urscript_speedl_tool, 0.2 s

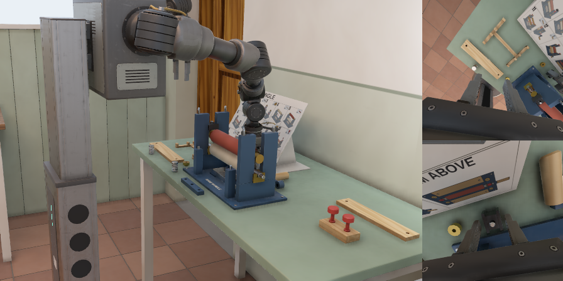R 173 549 1652, 3 100 2, 39 1 -92, 47. L -114 259 1882, 0 100 0, 84 0 -54, 43. Base. Camera 582, 1 27 96, 100 -3 0

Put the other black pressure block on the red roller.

speedl(in_tool([-0.003, 0.001, 0.052, 0.00, 0.00, 0.00]), a=5) # right
rq_move(147) # right
speedl(in_tool([0.000, 0.000, 0.000, 0.00, 0.00, 0.00]), a=5) # left
rq_move(156) # left
set_base([0.000, 0.000, 0.00])
